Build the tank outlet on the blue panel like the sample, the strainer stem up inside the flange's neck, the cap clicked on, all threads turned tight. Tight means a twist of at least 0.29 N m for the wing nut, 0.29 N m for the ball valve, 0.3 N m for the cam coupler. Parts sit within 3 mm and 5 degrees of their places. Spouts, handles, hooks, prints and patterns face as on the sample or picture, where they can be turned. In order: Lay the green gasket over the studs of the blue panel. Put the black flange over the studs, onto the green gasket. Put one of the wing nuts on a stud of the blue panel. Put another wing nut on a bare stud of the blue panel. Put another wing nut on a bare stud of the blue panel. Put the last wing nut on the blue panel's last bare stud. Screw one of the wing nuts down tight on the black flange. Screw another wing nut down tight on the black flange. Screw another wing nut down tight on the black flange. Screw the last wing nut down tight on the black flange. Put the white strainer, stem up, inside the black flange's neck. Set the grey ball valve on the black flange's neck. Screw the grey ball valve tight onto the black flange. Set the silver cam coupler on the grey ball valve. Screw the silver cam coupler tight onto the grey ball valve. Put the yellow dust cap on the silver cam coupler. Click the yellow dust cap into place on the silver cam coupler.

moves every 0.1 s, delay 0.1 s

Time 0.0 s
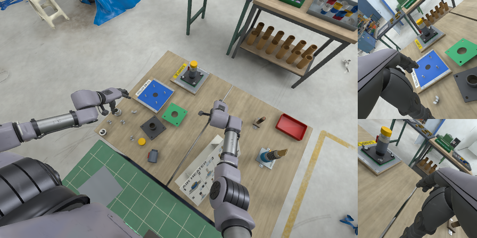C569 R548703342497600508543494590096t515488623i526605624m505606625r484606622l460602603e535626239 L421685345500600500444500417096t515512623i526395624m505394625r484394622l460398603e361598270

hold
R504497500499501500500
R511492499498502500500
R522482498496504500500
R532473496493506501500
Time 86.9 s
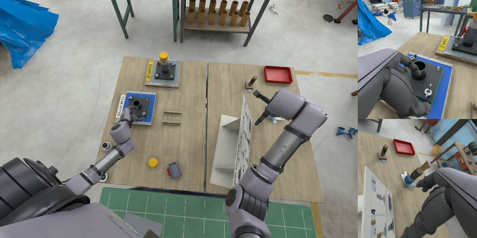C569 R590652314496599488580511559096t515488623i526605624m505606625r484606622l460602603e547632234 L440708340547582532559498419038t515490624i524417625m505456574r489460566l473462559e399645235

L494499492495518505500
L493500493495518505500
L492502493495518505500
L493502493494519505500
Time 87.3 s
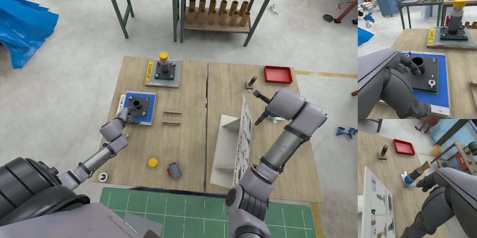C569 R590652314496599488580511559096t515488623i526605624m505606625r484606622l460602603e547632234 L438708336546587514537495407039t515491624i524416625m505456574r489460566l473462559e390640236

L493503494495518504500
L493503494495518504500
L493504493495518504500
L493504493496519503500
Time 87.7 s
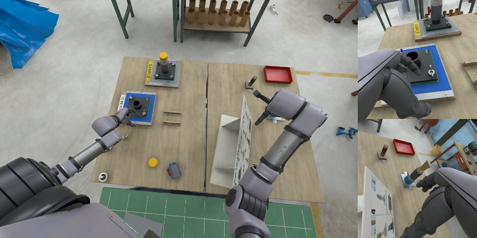C569 R590652314496599488580511559096t515488623i526605624m505606625r484606622l460602603e547632234 L435710332542590496512490401039t515491624i524416625m505456574r489460566l473462559e382635241

L493506493496519503500
L493507492496519503500
L493507491496519502500
L492506490497519501500
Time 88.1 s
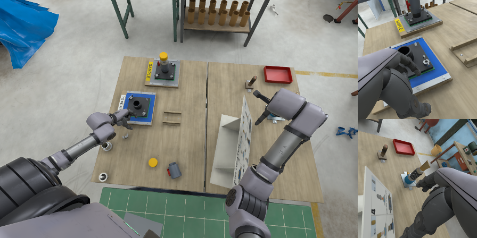C569 R590652314496599488580511559096t515488623i526605624m505606625r484606622l460602603e547632234 L432712329536591481486485402039t515491624i524416625m505456574r489460566l473462559e376630248

L492506490497519501500
L491507489497520501500
L490507489498519500500
L488506488499519499500
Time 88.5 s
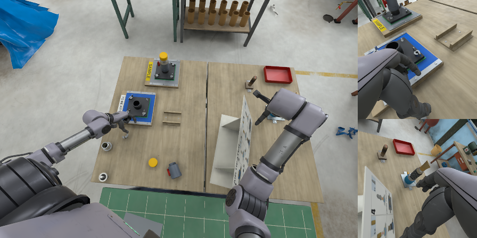C569 R590652314496599488580511559096t515488623i526605624m505606625r484606622l460602603e547632234 L428715324527591469461481410039t515491624i524416625m505456574r489460566l473462559e372626254

L488506487499519499500
L488507488499518499500
L487508488499518498500
L486508488500518497500
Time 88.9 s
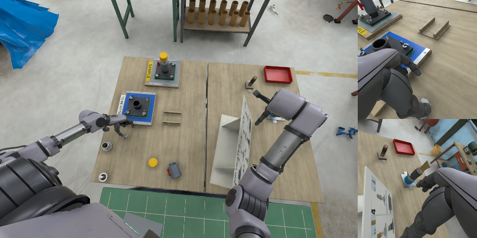C569 R590652314496599488580511559096t515488623i526605624m505606625r484606622l460602603e547632234 L423718319520590462438481423039t515491624i524416625m505456574r489460566l473462559e370622259

L488505490501515497500
L492503492501511497500
L495502495500506499500
hold
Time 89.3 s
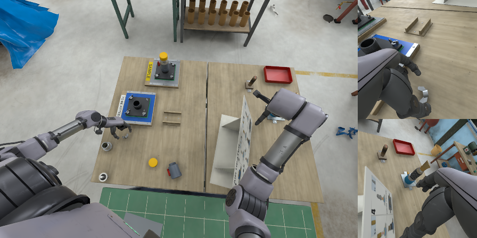C569 R590652314496599488580511559096t515488623i526605624m505606625r484606622l460602603e547632234 L418720314516590459424485437039t515491624i524416625m505456574r489460566l473462559e370621262

hold
hold
L502506502t500495500i499504500
L505512503t500493500i499505500
L507516502i499505500
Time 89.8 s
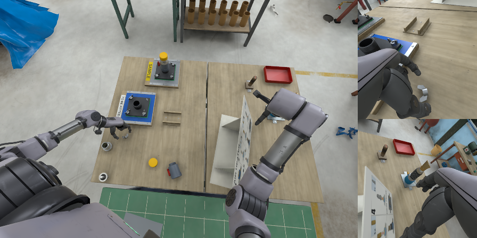C569 R590652314496599488580511559096t515488623i526605624m505606625r484606622l460602603e547632234 L418721315515590459424484437038t515490624i524417625m505456574r489460566l473462559e370622262

L505517500i499505500
L502514500t500498500i499505500
L501510499t500498500i499505500
L499505499t500497500i499504500
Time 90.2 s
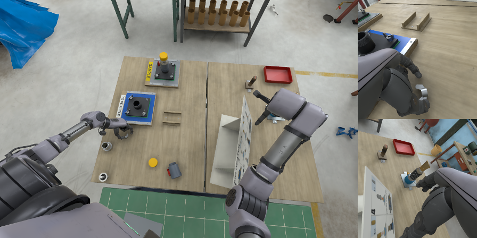C569 R590652314496599488580511559096t515488623i526605624m505606625r484606622l460602603e547632234 L420727315516590458424484437029t515484624i523424625m505456574r489460566l473462559e377628262

L497503497t500497500i500504500
L495503496t500496500
L495503495t500496500i500504500
L495503495
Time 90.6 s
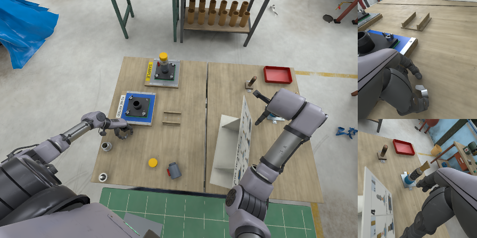C569 R590652315496599488580511559096t515488623i526605624m505606625r484606622l460602603e546632234 L420728315516590459424485437024t515480624i523426625m505456574r489460566l473462559e377629261

L495502495t500497500i500504500
L495502495t500497500i500505500
Lt500497500
L498502497t500497500i500505500
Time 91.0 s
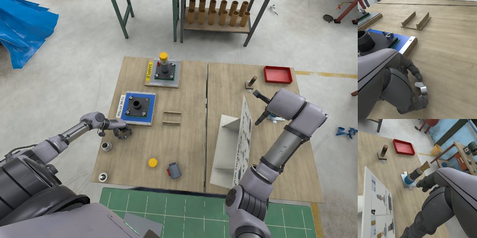C569 R590652314496599488580511559096t515488623i526605624m505606625r484606622l460602603e547632234 L419728314516590459424485437019t515477624i523429626m505456574r489460566l473462559e376628261

Lt500497500i500505500
L498502497500500501500t500497500i500505500
Lt500497500i500505500
Lt500497500i500506500
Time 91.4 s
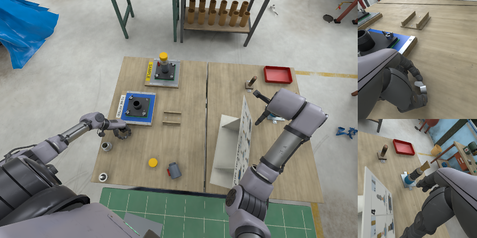C569 R590652314496599488580511559096t515488623i526605624m505606625r484606622l460602603e547632234 L419728314516590459424485437014t515474624i522433626m505456574r489460566l473462559e376628261

Lt500497500i500506500
Lt500496500i499506499
Lt500499500i500503499
Lt501495499i500506498m500500499r500500499
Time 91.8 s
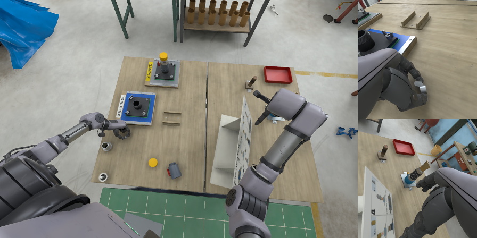C569 R590652314496599488580511559096t515488623i526605624m505606625r484606622l460602603e547632234 L419728314516590459424485437011t515472624i522437626m505456574r489460566l473462559e376628261

Lt501490497i499509497m500500497r500500497l500500497
Lt501488497i499511497
Li499508497m500500497r500500497
Li499507498m500500497r500500497l500500498
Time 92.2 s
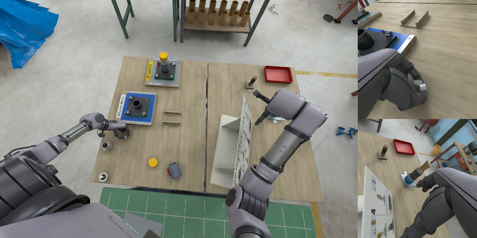C569 R590652314496599488580511559096t515488623i526605624m505606625r484606622l460602603e547632234 L418728313515590459424484437006t515470624i521441625m505456572r489460564l473462557e376628261

Lt501489497m500500497l500500498
Lm500500497r500500497l500500498
Lm500500497r500500497l500499498
hold
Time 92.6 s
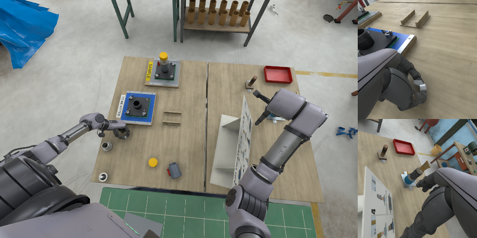C569 R590652314496599488580511559096t515488623i526605624m505606625r484606622l460602603e547632234 L418728313515590459424484437006t515470624i521441625m505456568r489460561l473462555e376628261

L501499501t500490497m500500497r500499497l500499498
L501492501
L502485502501500501500
L506482509506500504500t502494499i500504499m500499498r500498499l500499499
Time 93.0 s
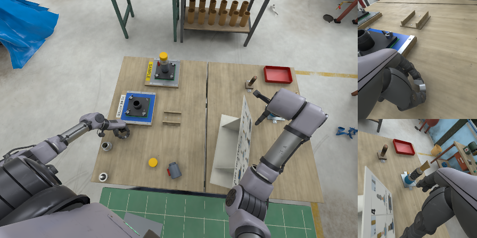C569 R590652314496599488580511559096t515488623i526605624m505606625r484606622l460602603e547632234 L418727313515590459424484437005t514469623i521441625m505456565r488459557l473461552e375627261

L512483515511500507500t502498500i500501500m500499499r500499500
L516486519514499508500m500500501r500499501l500500501
L516489519515499508500t502496499i500503499m500500502r500500502
L514491518515498508500t502494498i500505498
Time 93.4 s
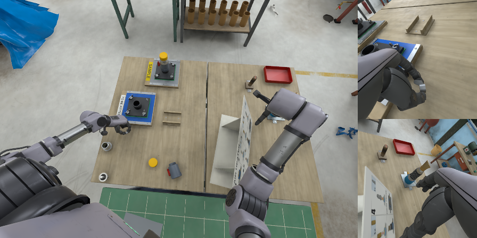C569 R590652314496599488580511559096t515488623i526605624m505606625r484606622l460602603e547632234 L422720319507595471425486435006t514469624i522440625m505456564r488458557l472460552e372624258

L514491517515498508500t501493498m500499500r500500499l500500499
L514490517516498508500t501492498i499506498m500500499
L514489517516498508500t501491498i499507498m500500498l500499498
L513489516516497509500i500508497
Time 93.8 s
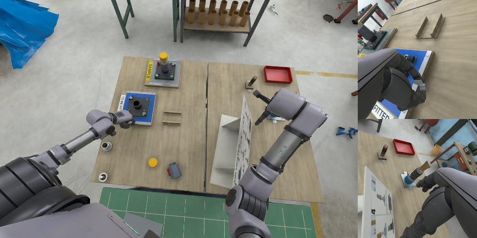C569 R590652314496599488580511559096t515488623i526605624m505606625r484606622l460602603e547632234 L427716327497600492428492431006t514469624i522441625m505455565r488458557l472461552e376630251

L513488516517497509500t502490497i499509497
L514488516517496509500r500499499
L515488517517496509500
L515489517517496510500
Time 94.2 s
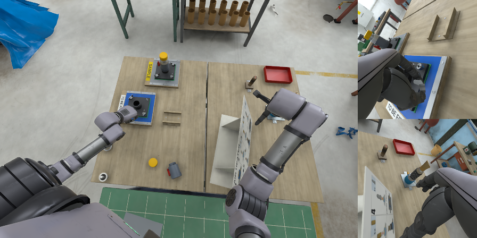C569 R590652314496599488580511559096t515488623i526605624m505606625r484606622l460602603e547632234 L432711335485598514432500426005t514468623i522441625m505455563r488457556l472460551e386638244

L515490518517497510500
L516492518516497510500
L516495519515497510500
L518497520515498510500t502494499i499506499
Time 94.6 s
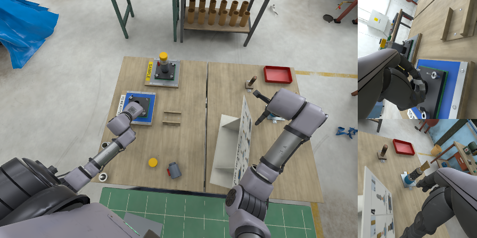C569 R590652314496599488580511559096t515488623i526605624m505606625r484606622l460602603e547632234 L438707343471589535435508424005t514468623i522441625m505455563r488457555l472460551e399645240

L518498520514499510500t503495499i500505499
L516500520512499510500t503497499i500503499m500500501r500501502l500501501
L515501521511500510500t502496499m500500502r500501503l500501502
L513504522511500510500m500500503r500501503
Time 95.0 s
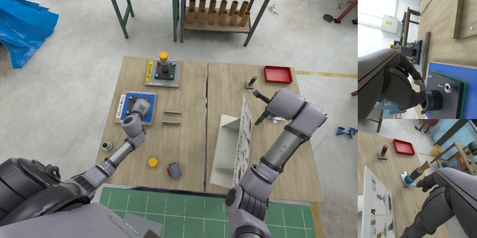C569 R590652314496599488580511559096t515488623i526605624m505606625r484606622l460602603e547632234 L445706352458576549436514424006t515469624i522441625m505455563r488457556l472460551e412650242

L511506522511500510500r500501502l500500502
L509509522510501510500
L506510521509502510500
L502513521509502510500
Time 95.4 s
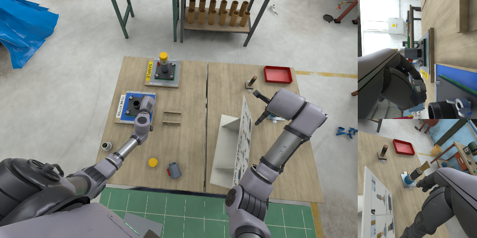C569 R590652314496599488580511559096t515488623i526605624m505606625r484606622l460602603e546632234 L450708361448561560434516427006t515469624i522440625m505455566r488458559l472461553e419652251

L499515520509502510500t500494499i500505499
L496514518508502508500t500496499i500503499
L496510513506502506500t500494499i499505499
L498506507t501496499i500503499
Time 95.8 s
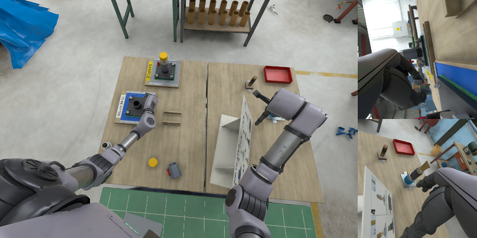C569 R590652314496599488580511559096t515488623i526605624m505606625r484606622l460602603e546632234 L449713369442546568430515430006t515469624i522440625m505455566r488459559l472461554e423651262

hold
hold
hold
L499498500500500498500m500501501
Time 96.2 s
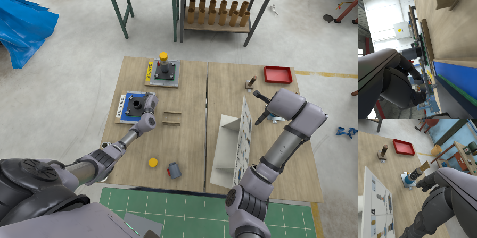C569 R590652314496599488580511559096t515488623i526605624m505606625r484606622l460602603e547632234 L449714371442542569429515431006t515469624i522440625m505455566r488459559l472461554e424650265

L499496500500500495500
L498497500500500494500
L498499499500499494500
hold
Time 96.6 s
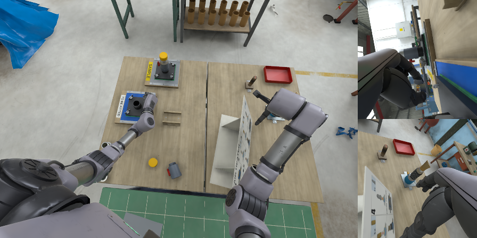C569 R590652314496599488580511559096t515488623i526605624m505606625r484606622l460602603e547632234 L449713371444546569430519431005t515469624i522440625m505456567r488459559l472461554e423650264

hold
hold
hold
L499506500498501500500
L499511500497501500500
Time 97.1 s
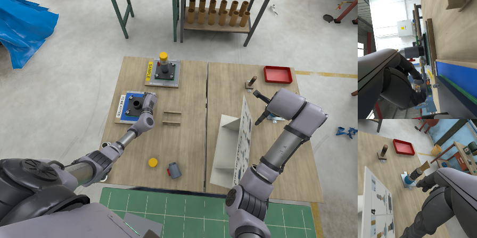C569 R590652314496599488580511559096t515488623i526605624m505606625r484606622l460602603e547632234 L448713371445547569431521431005t515469624i522440625m505456567r488459559l472461554e422650264

L499513500
L501512500499501499500
L501508500
L500504500499500500500
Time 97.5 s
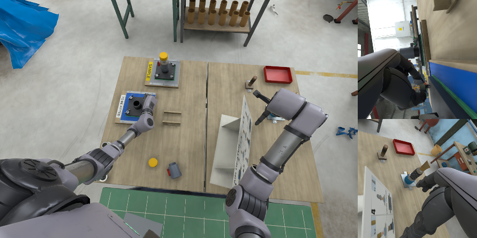C569 R590652314496599488580511559096t515488623i526605624m505606625r484606622l460602603e547632234 L448718371446549568430520431005t515468624i522440625m505456567r488459559l472461554e423650266

hold
hold
L499500500t501497499
Lt500499500i500501500
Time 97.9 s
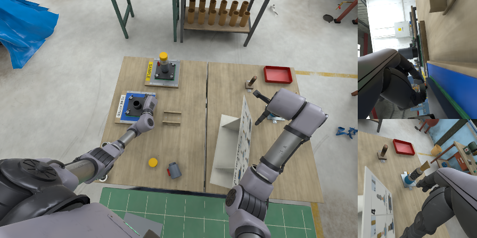C569 R590652314496599488580511559096t515488623i526605624m505606625r484606622l460602603e547632234 L448719371446550568430519431005t515468624i522440625m505456567r488459559l472461554e424650267

Lt500501500i500499500
hold
Lt500501500i500499500
Lt500502500i500499500
Lt500503500i500497500
Lt501507500i501492500m500500502r500501502l500501502
Lm500500505r500501504l500501504
Lm500500505r500501505
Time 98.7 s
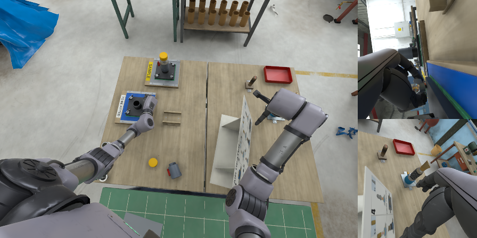C569 R590652314496599488580511559096t515488623i526605624m505606625r484606622l460602603e547632234 L448719371446550568430519431014t515474624i522433626m505456568r489459560l473461555e424650267

Lm500500504r500500504l500501503
Lm500500503r500500503l500501502
hold
Ll500500501
L501498499
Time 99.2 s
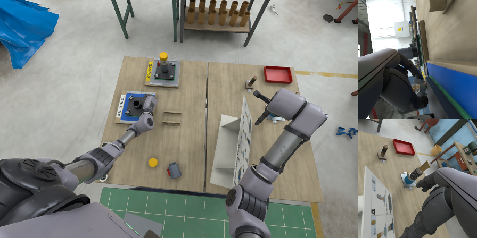C569 R590652314496599488580511559096t515488623i526605624m505606625r484606622l460602603e547632234 L448719371446550568430519431018t515477624i523430626m505457574r489460565l473462559e424650267

L502492497
L504485495
L505481493
L505480494
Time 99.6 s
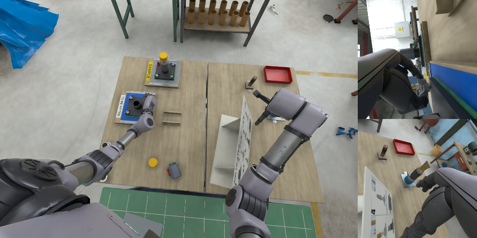C569 R590652314496599488580511559096t515488623i526605624m505606625r484606622l460602603e547632234 L449716370446550568430519431018t515477624i523430626m505457574r489460566l473462559e423650264

L503487496
hold
L500499500
hold
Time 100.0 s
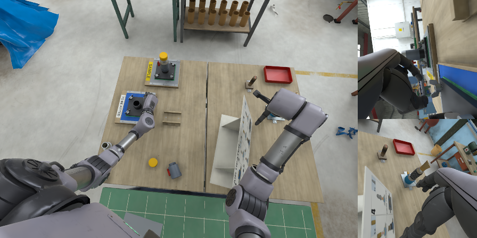C569 R590652314496599488580511559096t515488623i526605624m505606625r484606622l460602603e547632234 L450711368446550568430519431018t515477624i523430626m505457574r489460566l473462559e421651259

hold
Lt507495501i499506500m500507496r501506499l501505500
Lt519479498i499509501
Lt518468490r500506500l501504501
Lt515466486i499509500r500502500
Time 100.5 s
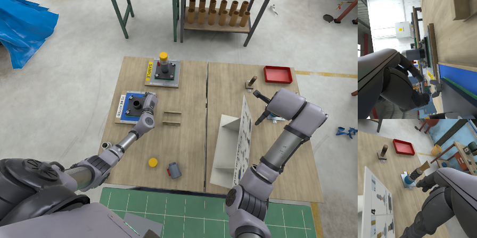C569 R590652314496599488580511559096t515488623i526605624m505606625r484606622l460602603e547632234 L450711368446550568430519431008t523471625i522435626m505462571r489464565l474466560e421651259

Lt511476486i499508499
Lt511488491
Lt510495494
Lt510498496
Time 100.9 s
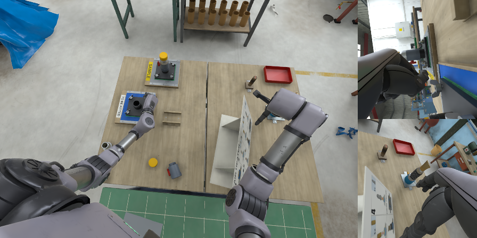C569 R590652314496599488580511559096t515488623i526605624m505606625r484606622l460602603e547632234 L450711368446550568430519431000t542437609i521445626m505463570r489466565l474467560e421651259

Lt510498496
Lt510498495
Lt509498495
Lt509498494
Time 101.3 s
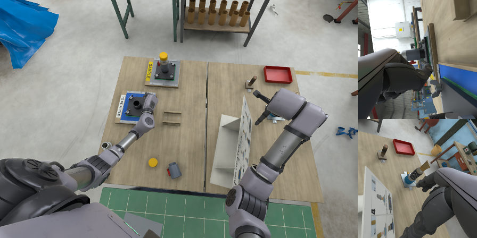C569 R590652314496599488580511559096t515488623i526605624m505606625r484606622l460602603e547632234 L450711368446550568430519431000t555434604i521445626m505463570r489466565l474467560e421651259

L500500500500500499500t509498494
L499500498500499496500t508497493
L497500495499498492500t507497492
L494501492498497488500t507497492
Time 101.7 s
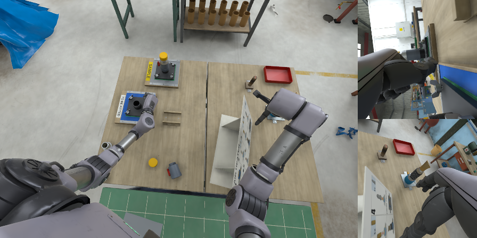C569 R590652314496599488580511559096t515488623i526605624m505606625r484606622l460602603e547632234 L450711368447551568431521431000t566432596i521445626m505463570r489466565l474467560e421651259

L492501489497496485500t507497492
L492500489497495483500t506496492
L492500488497495482500t506496492
L491500488497495482500t505496491
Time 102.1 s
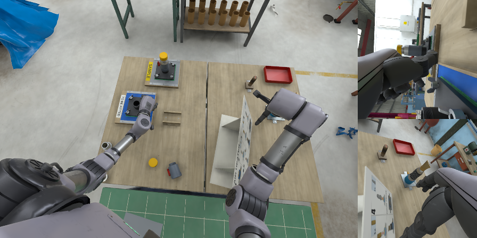C569 R590652314496599488580511559096t515488623i526605624m505606625r484606622l460602603e547632234 L448711364455563563440531426000t575427586i521445626m505463570r489466565l474467560e416651255

L491501488497495483500t504496491
L492501488497495483500t503495491
L492500489497495483500t503495491
L492500489496495483500t502496493
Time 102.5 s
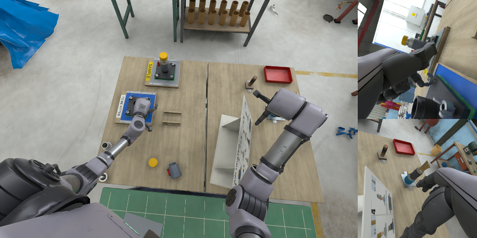C569 R590652314496599488580511559096t515488623i526605624m505606625r484606622l460602603e547632234 L445712358468576557455541420000t581422575i521445626m505463570r489466565l474467560e410649251

L491500488496495483500t501498495
L492500488496494483500
L492500489495494483500
L492501488495494483500
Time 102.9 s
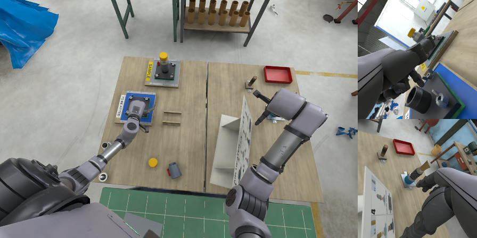C569 R590652314496599488580511559096t515488623i526605624m505606625r484606622l460602603e547632234 L442712353484585550472545415000t582418567i521445626m505463570r489466565l474467560e404648247

L492501488495495483500
L493502490496496487500t499500500
L495501493497497490500
L498501496498498495500t498499500
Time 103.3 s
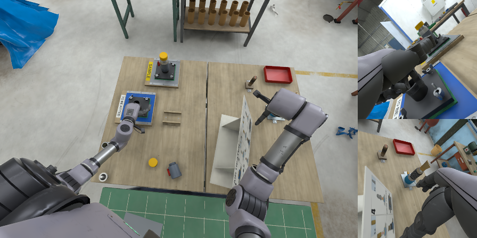C569 R590652314496599488580511559096t515488623i526605624m505606625r484606622l460602603e547632234 L439713349501590544488543411000t583418567i521445626m505463570r489466565l474467560e399645244

L500501498499499498500t498499500
L501500500
hold
L500501500t502501500
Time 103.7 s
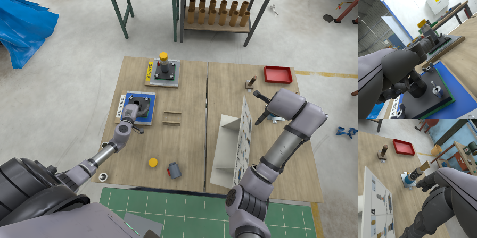C569 R590652314496599488580511559096t515488623i526605624m505606625r484606622l460602603e547632234 L439713347504591542492542410000t580417567i521445626m505463570r489466565l474467560e398645243

L500508500
L501515501
L502517503
L504514504t501500500
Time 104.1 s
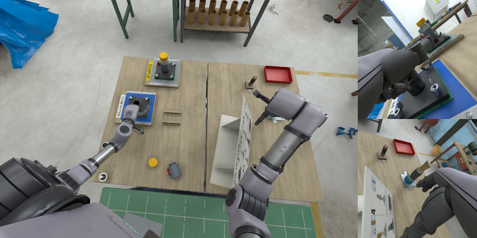C569 R590652314496599488580511559096t515488623i526605624m505606625r484606622l460602603e547632234 L439716348504591542492542410000t582418567i521445626m505463570r489466565l474467560e399645245

L506508505
L508503505
L508501505
L508500503
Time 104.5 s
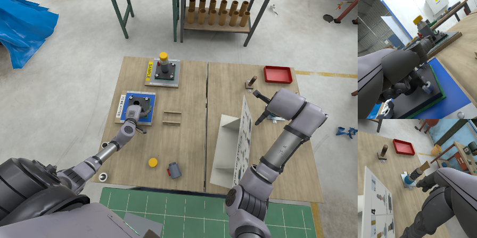C569 R590652314496599488580511559096t515488623i526605624m505606625r484606622l460602603e547632234 L442720349504591542492542410000t583418567i521445626m505463570r489466565l474467560e402647247

L508500501
L510500498500500501500i500500499
L512500493
L512500487
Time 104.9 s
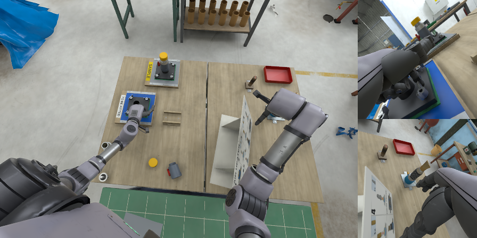C569 R590652314496599488580511559096t515488623i526605624m505606625r484606622l460602603e547632234 L445720350504591542492542410000t583418567i521445625m505463570r489466565l474467560e405648247

L506500481
L497500480i500500501
L488500485
L482500492
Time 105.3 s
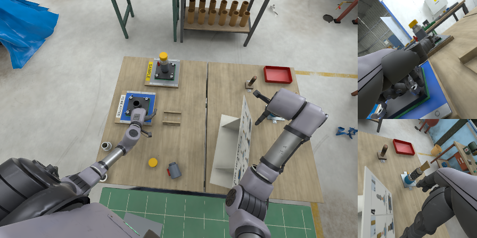C569 R590652314496599488580511559096t515488623i526605624m505606625r484606622l460602603e547632234 L448720343503591542492542410000t583418567i521445625m505463570r489466565l474467560e406648242

L478500503i500503499
L474500512500499501500i500506498
L476500520i500504498
L486501525i501492503
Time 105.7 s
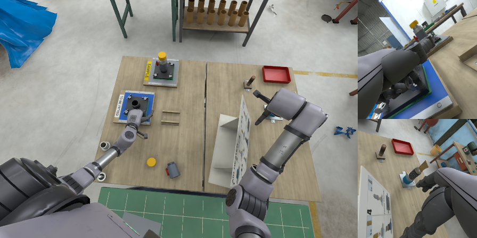C569 R591652314496599487580511559096t515488623i526605624m505606625r484606622l460602603e546632234 L444720342505591542491542410000t583418567i520454622m505463570r489466565l474467560e400646242

L512500520i501491503
L522501509i501488504
L520500498i501488503
L516500490i501492502
